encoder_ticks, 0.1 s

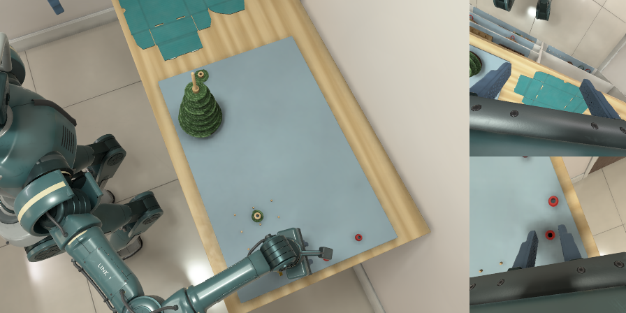R joints 114 86 -110 80 -97 69 19, 468 -626 60, 41 -18 -90, -40 -92 0, 34. L joints 160 46 -110 102 -36 111 -121, 287 209 345, 0 0 -100, 0 100 0, 110. Torso joints 259. Base. Camera 259 -613 1116, 19 27 -94, 82 -58 0
3342,3030,800,2962,942,2835,2259,34,3869,2566,799,3211,1638,3314,668,110,259,0,0,2048

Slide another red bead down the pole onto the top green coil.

3328,3030,794,2964,942,2816,2263,28,3868,2566,799,3211,1638,3314,668,110,259,0,0,2048
